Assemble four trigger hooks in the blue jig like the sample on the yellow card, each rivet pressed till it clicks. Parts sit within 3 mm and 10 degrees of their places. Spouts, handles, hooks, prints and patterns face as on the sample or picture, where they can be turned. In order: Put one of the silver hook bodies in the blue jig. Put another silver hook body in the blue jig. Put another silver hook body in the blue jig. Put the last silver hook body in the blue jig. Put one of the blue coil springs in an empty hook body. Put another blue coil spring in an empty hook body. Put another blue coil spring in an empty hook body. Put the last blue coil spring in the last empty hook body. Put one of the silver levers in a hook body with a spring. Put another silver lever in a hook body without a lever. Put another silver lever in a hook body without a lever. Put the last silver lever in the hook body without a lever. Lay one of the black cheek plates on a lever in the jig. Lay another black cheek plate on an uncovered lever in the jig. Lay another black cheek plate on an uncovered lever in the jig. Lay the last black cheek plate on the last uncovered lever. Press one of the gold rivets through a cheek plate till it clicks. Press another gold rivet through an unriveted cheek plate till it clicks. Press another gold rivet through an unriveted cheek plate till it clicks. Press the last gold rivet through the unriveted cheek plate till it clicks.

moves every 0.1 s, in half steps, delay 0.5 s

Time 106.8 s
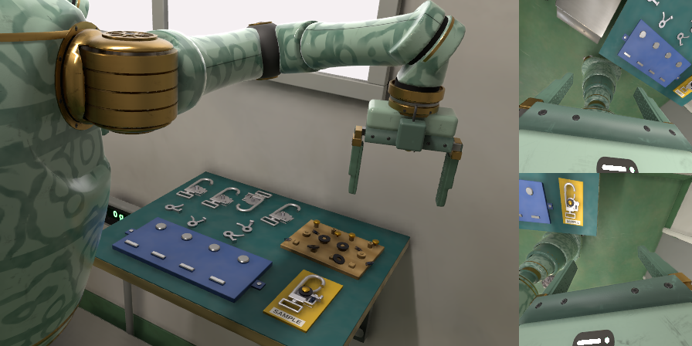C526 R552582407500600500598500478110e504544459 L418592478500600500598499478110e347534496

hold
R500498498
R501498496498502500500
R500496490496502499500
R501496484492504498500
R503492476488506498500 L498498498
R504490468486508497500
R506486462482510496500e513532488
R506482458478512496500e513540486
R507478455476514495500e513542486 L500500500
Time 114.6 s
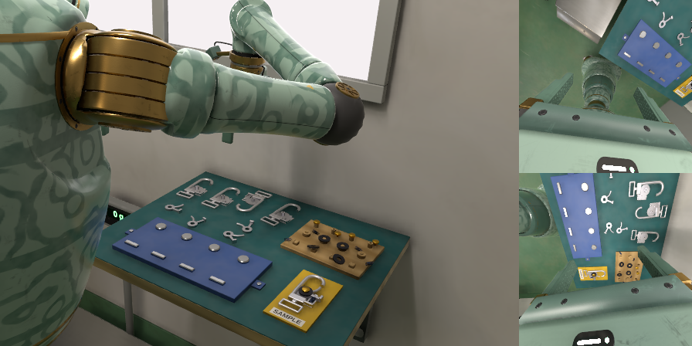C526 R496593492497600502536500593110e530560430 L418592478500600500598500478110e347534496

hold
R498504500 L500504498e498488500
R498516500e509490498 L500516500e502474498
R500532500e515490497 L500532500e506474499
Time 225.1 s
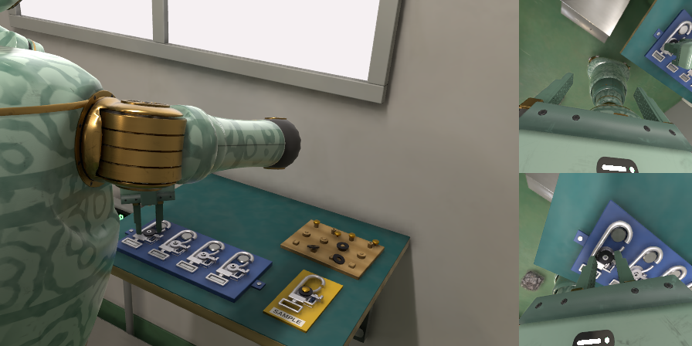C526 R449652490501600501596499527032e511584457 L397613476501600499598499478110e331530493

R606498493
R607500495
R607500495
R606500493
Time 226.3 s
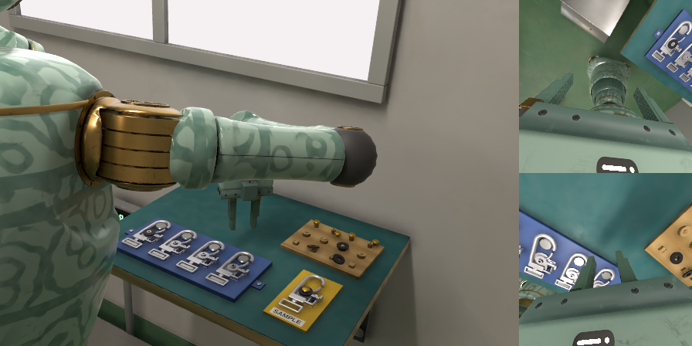C526 R502646487501600500596499528036e538576426 L397613476501600499598499478110e331530493

R603500495
R601504496
R582510497
R558514498
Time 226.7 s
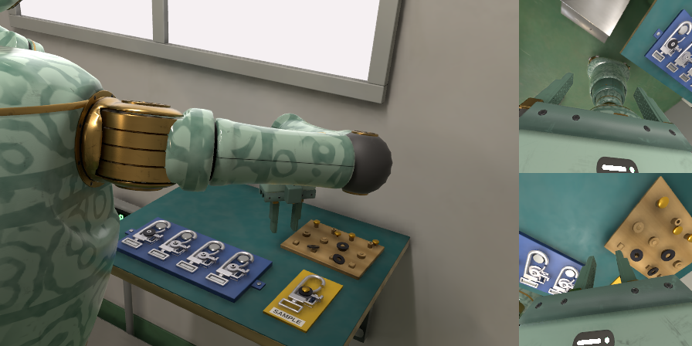C526 R525646486500600500596500528036e541574418 L397613476501600499598499478110e331530493

R533516499
R511516498
R500512500
hold
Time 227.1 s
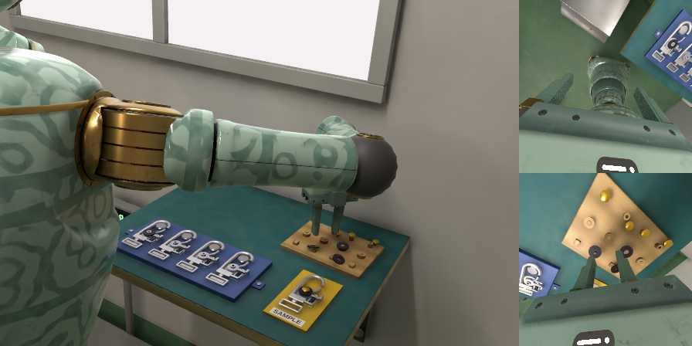C526 R547646485500600500596500528036e541574415 L397613476501600500598499478110e331530493

hold
hold
R500510500
R500518500
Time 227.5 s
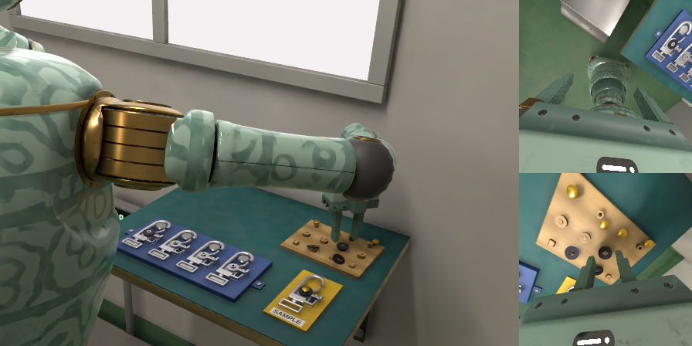C526 R555650485500600499596500528036e541576416 L397613476501600500598499478110e331530493

R498518500
R500510498
R500504498
hold
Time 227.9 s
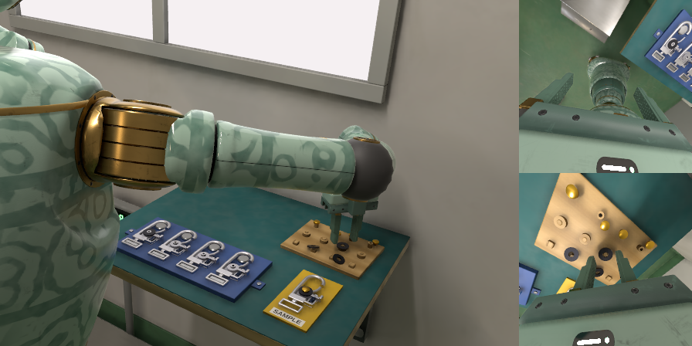C526 R555650485501600500596499528036e540576417 L397613476501600500598499478110e331530493

hold
R500498500500500500486
hold
hold
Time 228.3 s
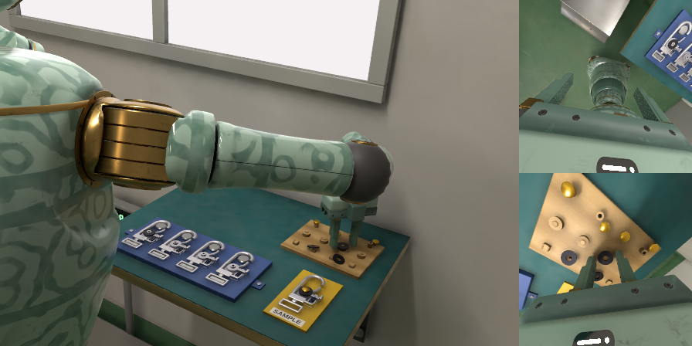C526 R555654485501600500596499528036e540578417 L397613476501600499598499478110e331530493

hold
hold
R500500498500500500495
hold
hold
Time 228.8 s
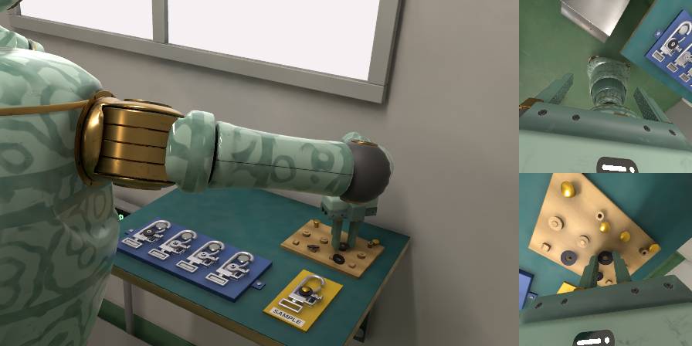C526 R555654485501600500596499528027e540578417 L397613476501600500598499478110e331530493

R498482500
R496466499
R484462499
R464470497
R433478497e505484487
R407486495e504486491
R391494494
R387498493
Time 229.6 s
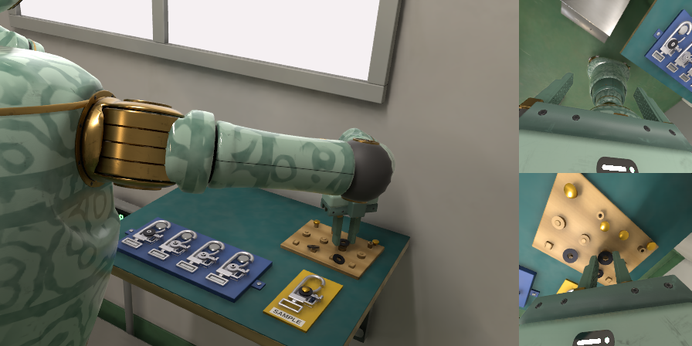C526 R555651485501600500596499528027e541577417 L397613476501600499598499478110e331530493

R385500493
R383500492
R381500494
R383500494
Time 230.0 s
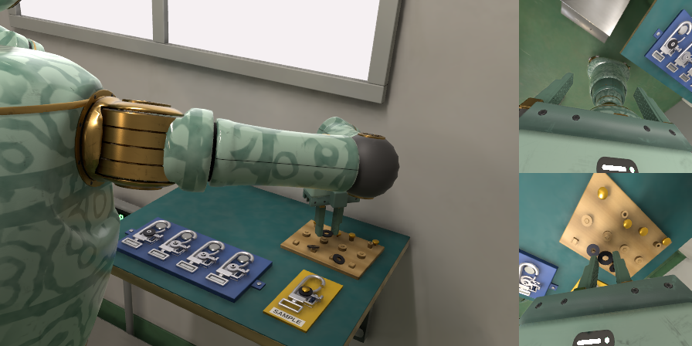C526 R542646484501600500596499527027e542573414 L397613476501600499598499478110e331530493

R385500495
R385500495
R385500495
R385500495e466508568
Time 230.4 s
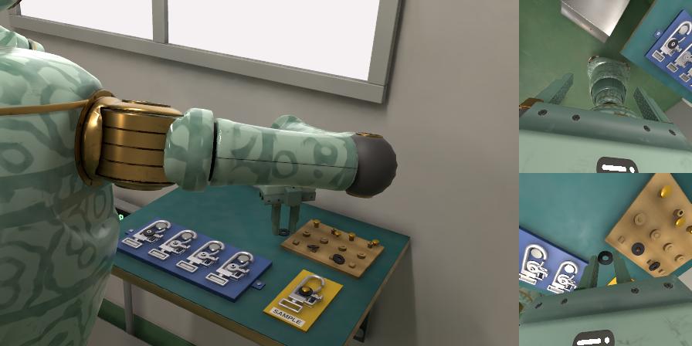C526 R519646483501600500596499527027e541574416 L397613476501600499598499478110e331530493

R389504494
R397508493
R422516494
R450520496
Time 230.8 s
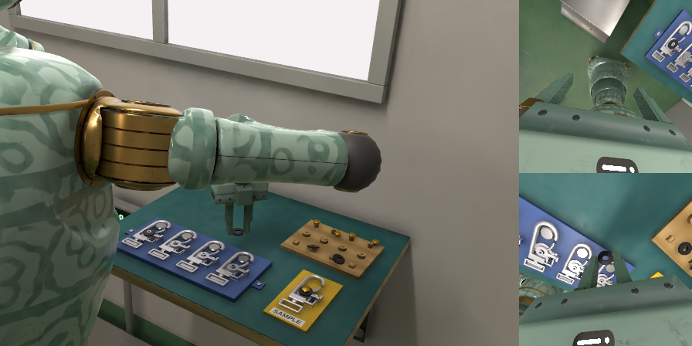C526 R494646482501600500596499527027e537577426 L397613476501600500598499478110e331530493

R476522499
R492518498
R500510500
hold
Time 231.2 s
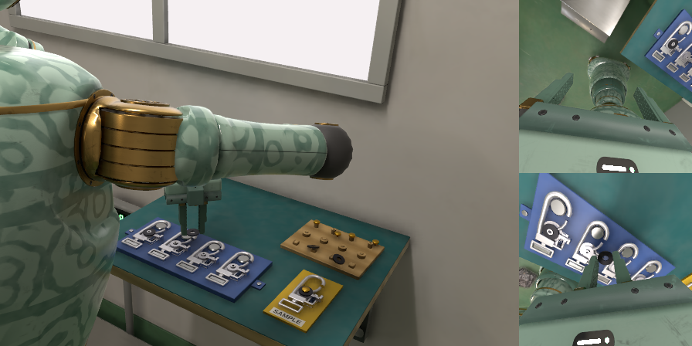C526 R471647480501600500596499527027e529579440 L397613476501600500598499478110e331530493

hold
R500500498
hold
R500502498
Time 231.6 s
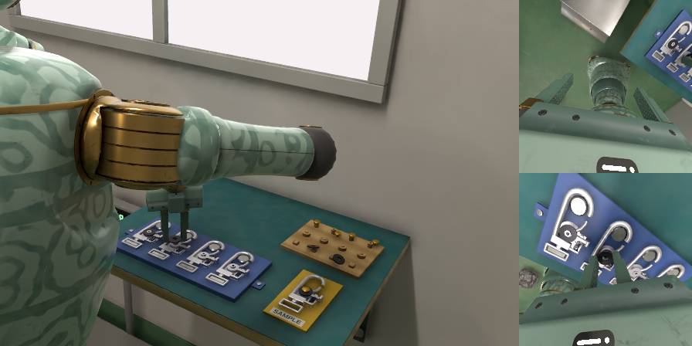C526 R464651480501600500596499528027e525583444 L397613476501600500598499478110e331530493

R500502500
R500506500
R500508500
hold
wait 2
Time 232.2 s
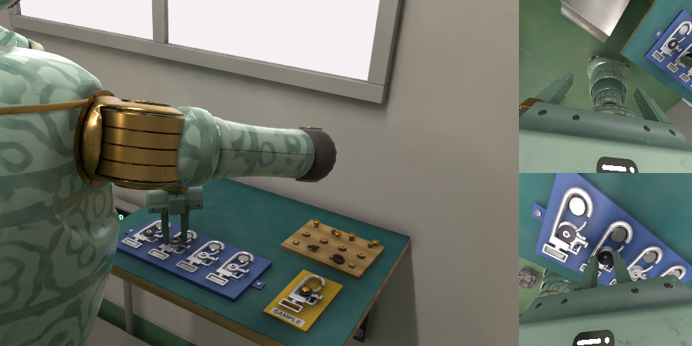C526 R464652480501600501596499527027e525583444 L397613476501600499598499478110e331530493

R500500498500500500510
R500500498500500500506
hold
hold
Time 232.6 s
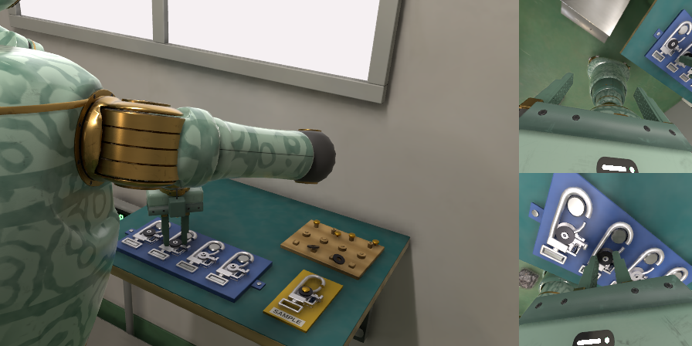C526 R464653480501600500596499528027e525584444 L397613476501600499598499478110e331530493

R500492500
R500480500
R506472499500502500500
R520470500496504499500
R547474501492504498504
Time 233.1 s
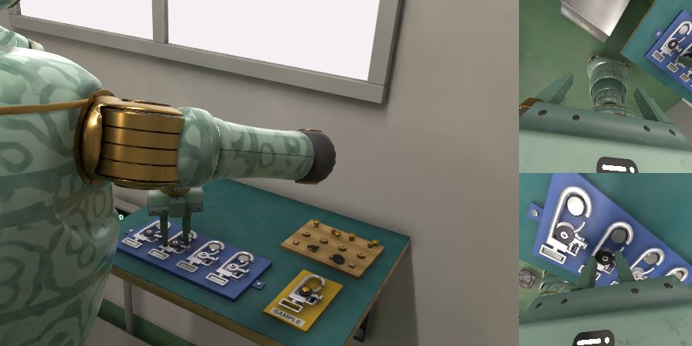C526 R464653480501600500596499528033e525584444 L397613476501600499598499478110e331530493

R577482504488506498500
R595490505486510497500
R605494505484512499500
R607498504482510498500
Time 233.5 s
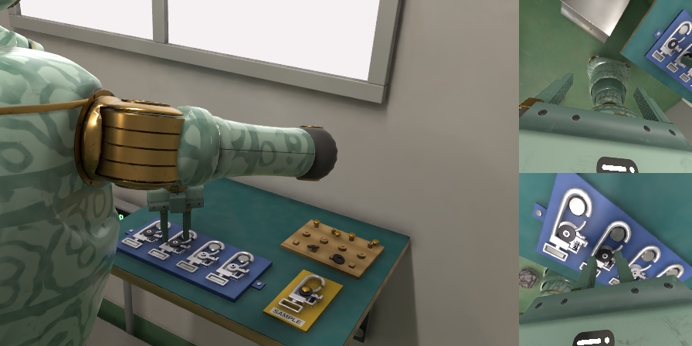C526 R465650480501600500596499527033e526582444 L396613476501600499598499478110e331530493

R609498504482510498500
R607500504482510498500
R609500504482512498500
R607500504484512497500
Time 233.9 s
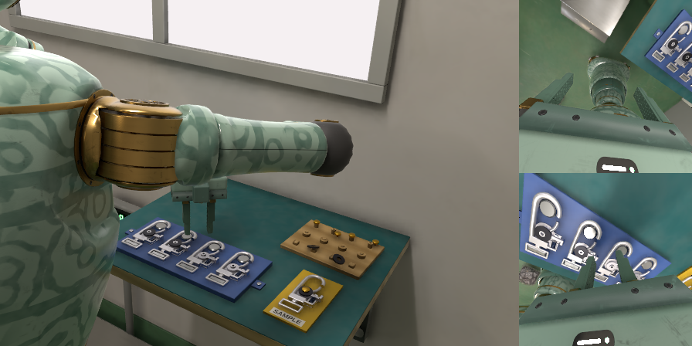C526 R479646481502600493598500522037e531577438 L397613476501600500598499478110e331530493

R607498506484510497500
R605500505484510499500
R603504505484510499500
R587512504486508499500
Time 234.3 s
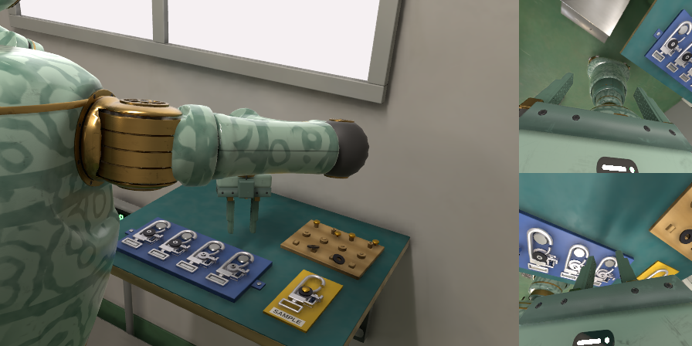C526 R502646482501598479599502514037e535575432 L397613476501600500598499478110e331530493

R559518502490506500500
R533520501
R512518500
R502512500
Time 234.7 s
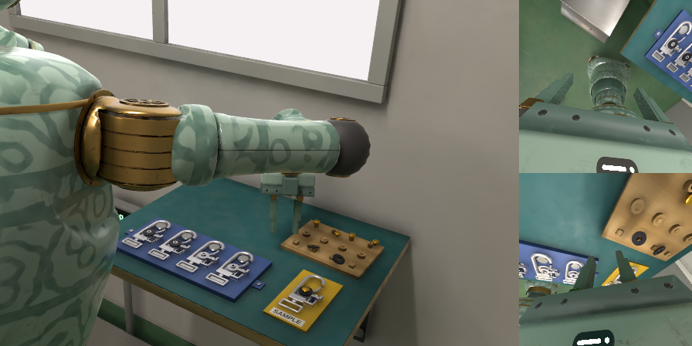C526 R525646483499594467600503506037e535574432 L397613476501600500598499478110e331530493

hold
R498502500
hold
hold
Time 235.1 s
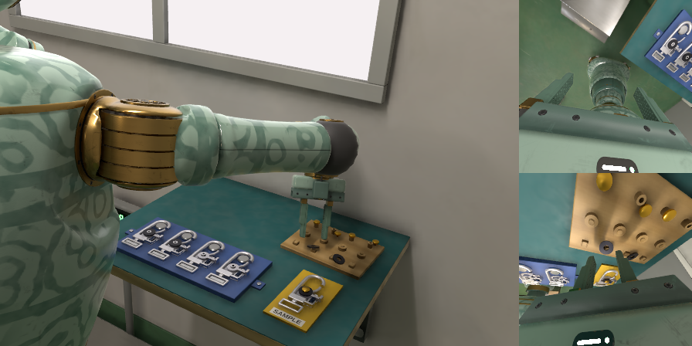C526 R539649484497591460600504500037e532577437 L397613476501600500598499478110e331530493

hold
R501500504
R500504508
R499510504
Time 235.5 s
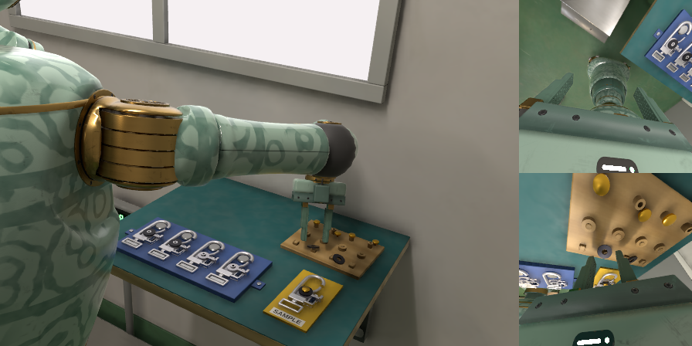C526 R539651484498592460600503501037e531578438 L397613476501600500598499478110e331530493

R499516496
R499514494
R499508496
R498502498
hold
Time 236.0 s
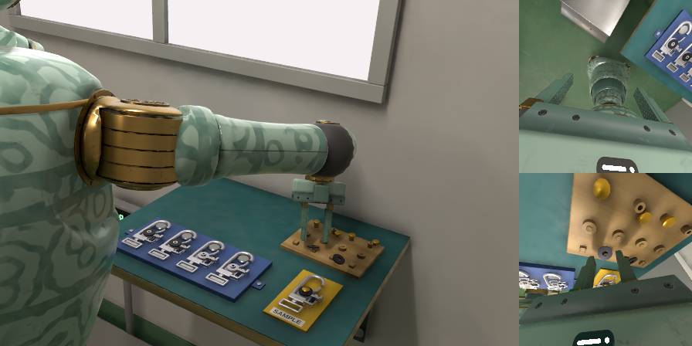C526 R539651485498592460600503501037e530578439 L397613476501600500598499478110e331530493

hold
R500500500500500500486
hold
hold
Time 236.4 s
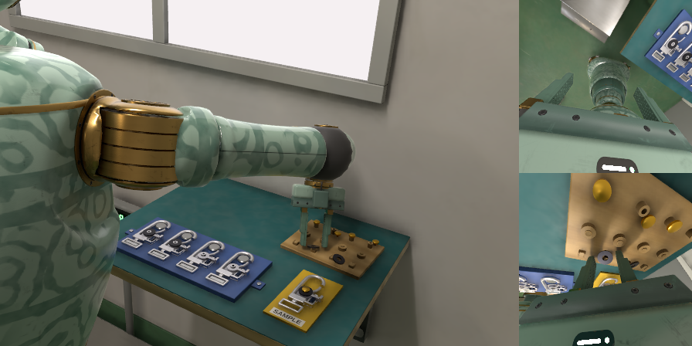C526 R539654484498592460600503501037e530580439 L397613476501600500598499478110e331530493

hold
hold
R500498498500500500496
hold
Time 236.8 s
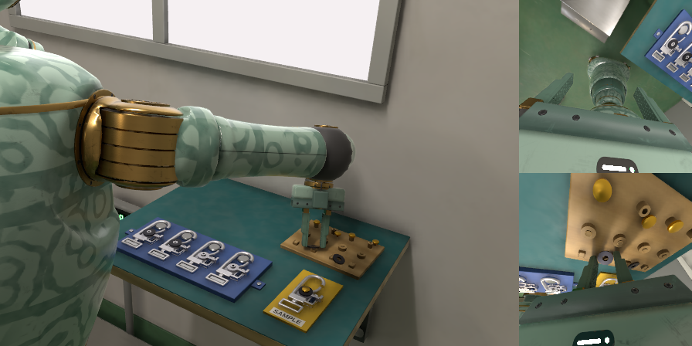C526 R539654484498592460600503501026e530580438 L397613476501600500598499478110e331530493

hold
R498500500
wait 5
R498484500
R496466499
R487462495502498498500
R471468492506496499500
R444478486512494500500
R418484481516490501500
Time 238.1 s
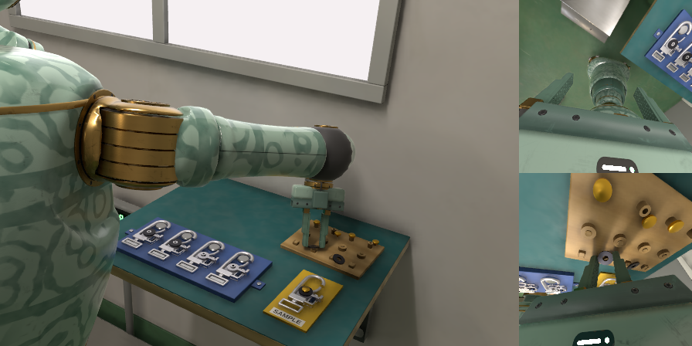C526 R539654484498592460600503501026e530580438 L397613476501600499598499478110e331530493

R405492476518488500500
R399496475518488500500
R397500477520488502500
R399500477520488504500
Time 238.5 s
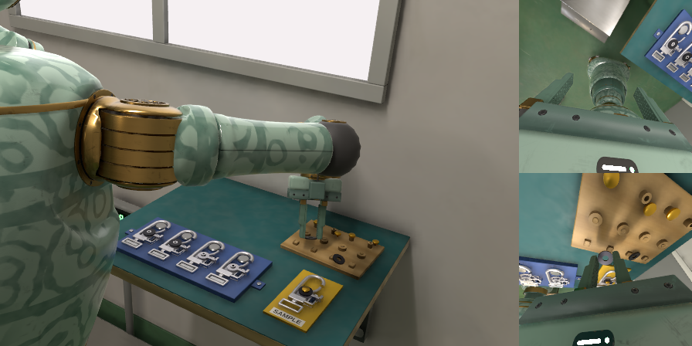C526 R536648483499593462600502503026e533576435 L397613476501600499598499478110e331530493

R399500477520488504500
R397500477520486502500
R400504478520486504500
R406510479520488504500
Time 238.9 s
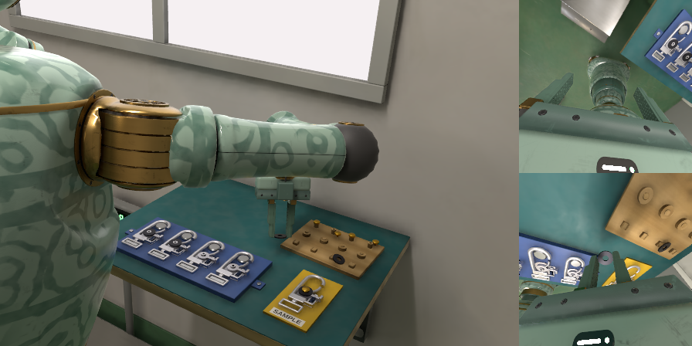C526 R517646479503597475599500511026e538574426 L397613476501600499598499478110e331530493

R432518482514492503500
R455522489508494502500
R478522496504498503500
R492518498
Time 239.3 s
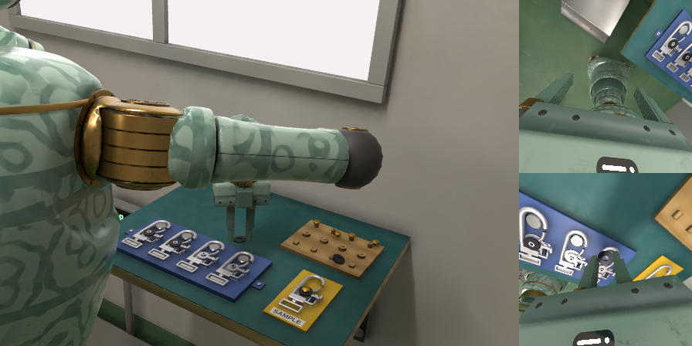C526 R496646474503599490598499520026e538576424 L397613476501600499598499478110e331530493

R500510498
hold
R500500500
hold
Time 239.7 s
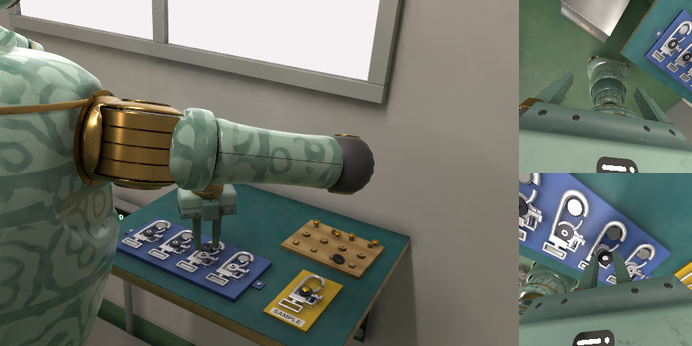C526 R481649470501600501596499527026e536580427 L397613476501600499598499478110e331530493

hold
R500500500
R500502500
R500506500
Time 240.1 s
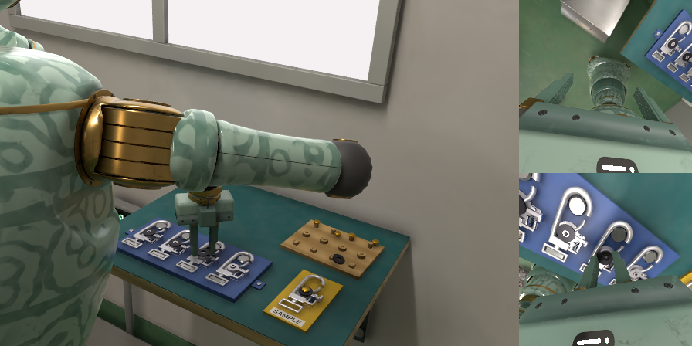C526 R480652470500600501596499527026e536581427 L397613476501600500598499478110e331530493

R500508498
hold
R500500500
hold
hold
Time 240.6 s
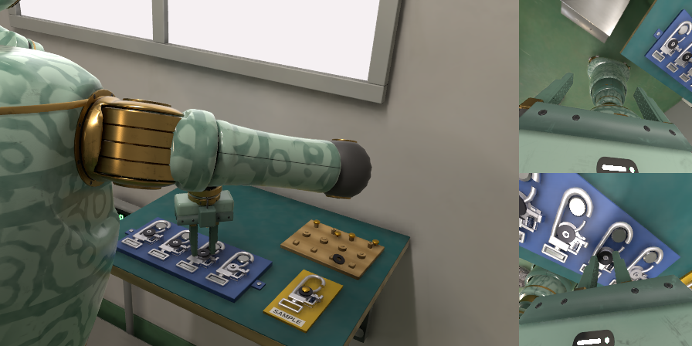C526 R480652470500600501596499527026e536581427 L397613476501600500598499478110e331530493

R500500498
hold
hold
hold
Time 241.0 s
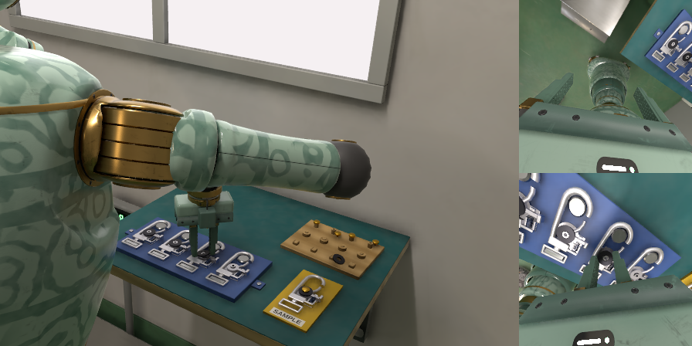C526 R480653471500600501596499527026e536582427 L396613476501600499598499478110e331530493

R500496498
R500496498504500503500
R498496500518500510500
R498498500533502517500
R500500498529502516500
R500502500
R500504500
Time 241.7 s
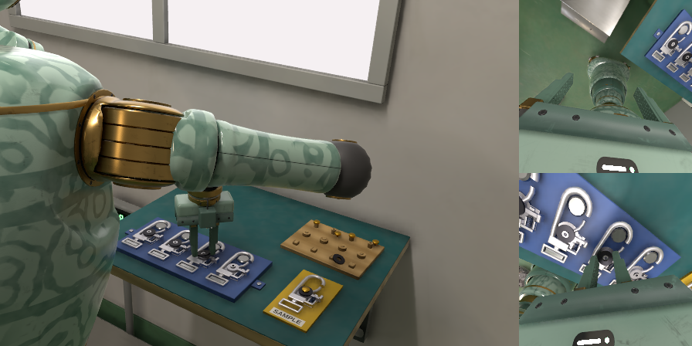C526 R480652470500600501596499527026e536582427 L397613476501600499598499478110e331530493

R500506500
R500504500
R500498500
R500498500500500500500
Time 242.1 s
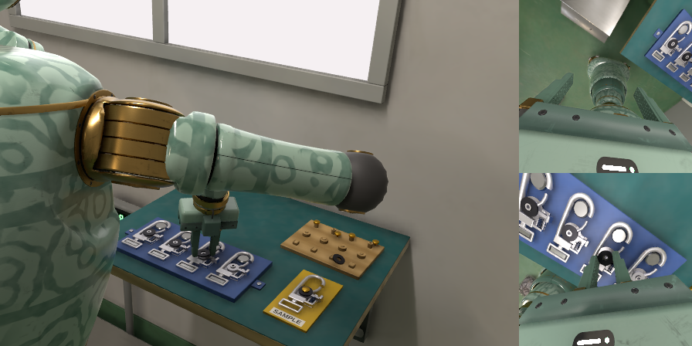C526 R480652470490598519596505526026e539582416 L397613475501600500598499478110e331530493

hold
hold
hold
hold
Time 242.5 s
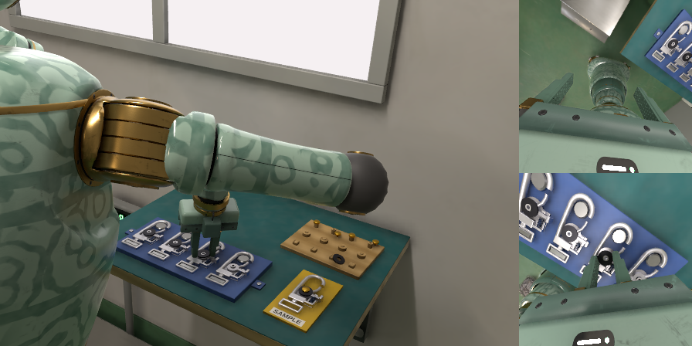C526 R480653470490598519596504527026e539582416 L396613476501600500598499478110e331530493

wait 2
R498496500
R498496500498500500500
R500498502496500499500
R500502502
R500504500
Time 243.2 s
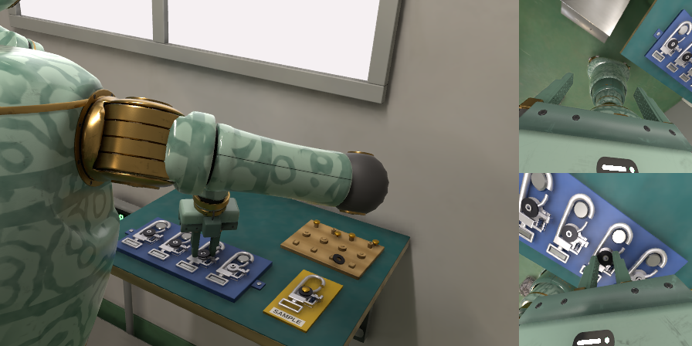C526 R480653470490598519596505527026e540582416 L397613476501600500598499478110e331530493

R500506498
R500508498
R500498498
hold
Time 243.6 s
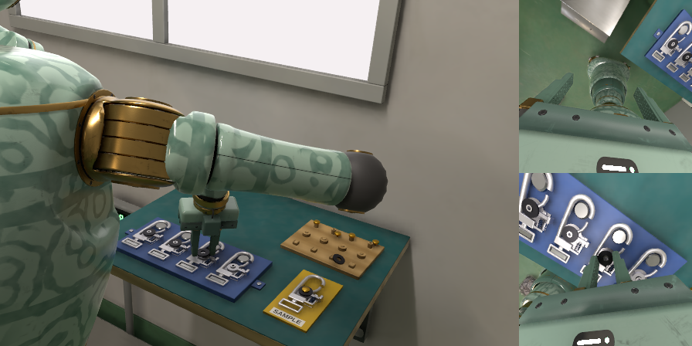C526 R479652471490598518596505527026e539582416 L397613476501600500598499478110e331530493

hold
hold
hold
hold
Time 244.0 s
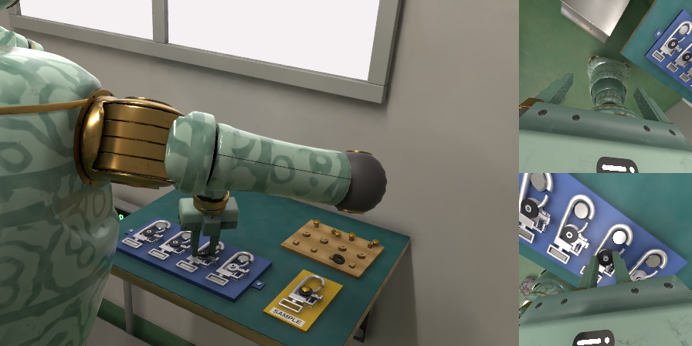C526 R479653471490598518596505527026e539582417 L396613476501600500598499478110e331530493

R500500500504500501500
R498498498511500504500
R498498498518500510500
R498498498525500515500
R500498500527500516500
R498498498522500511500
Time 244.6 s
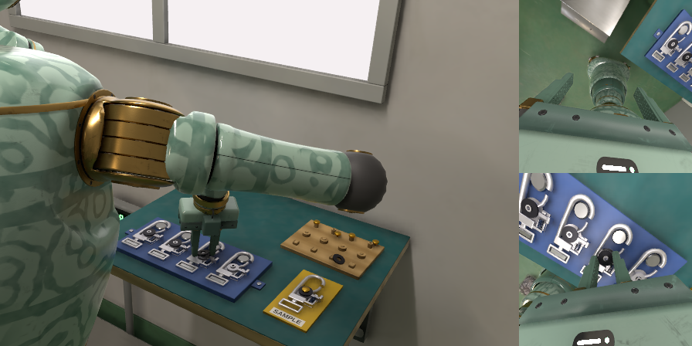C526 R479653471490598518596505527026e539582417 L397613476501600500598499478110e331530493

R498498498515500507500
hold
R500502500
R500506500
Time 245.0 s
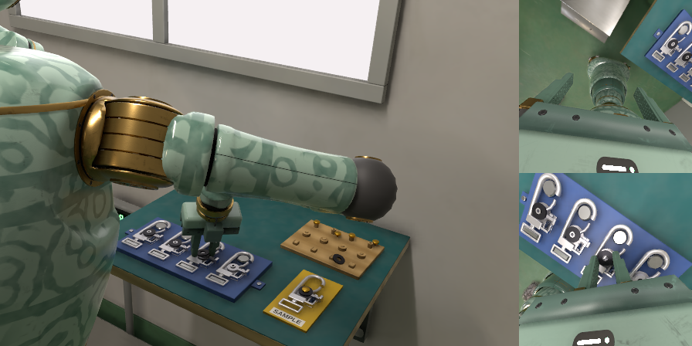C526 R479652471483593531596509527026e541581410 L397613476501600499598499478110e331530493

R500508500
R500500500
hold
hold
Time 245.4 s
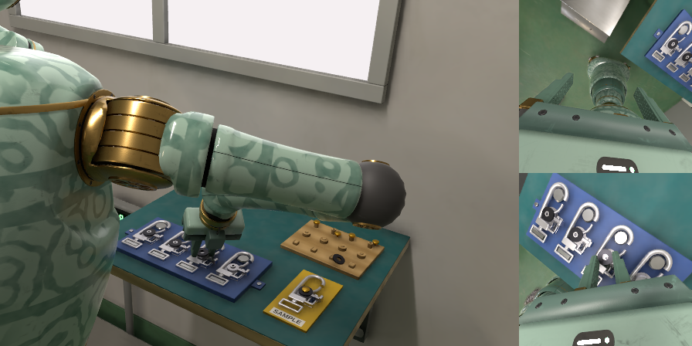C526 R479652470478589540595511528025e542580403 L397613476501600499598499478110e331530493

hold
hold
hold
hold
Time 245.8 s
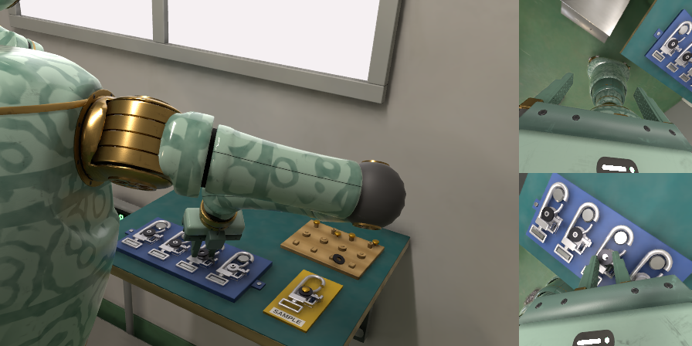C526 R479652470478589540595511528025e542580403 L397613476501600499598499478110e331530493

R502498498
R502498498500502500500
hold
R500502500
R500506500
R500508500
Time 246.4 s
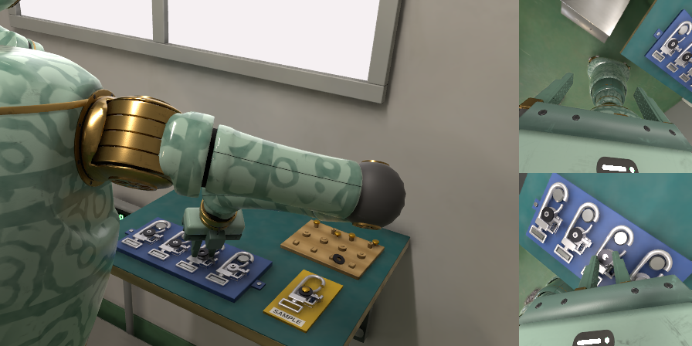C526 R479652470478589539595511528025e542580403 L397613476501600500598499478110e331530493

R500500500
hold
hold
hold
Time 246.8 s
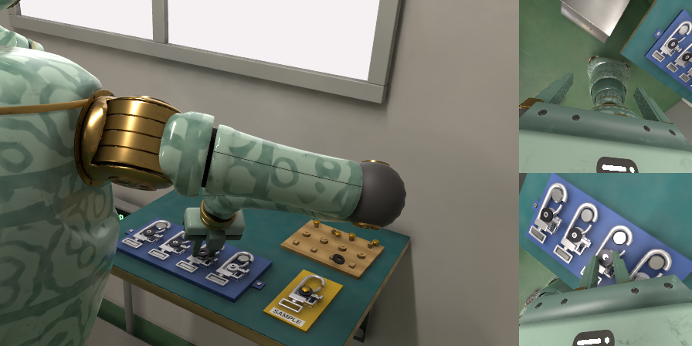C526 R479652471479589540596511527025e542580403 L397613476501600500598499478110e331530493

hold
hold
R500498498
R500496498498498500500
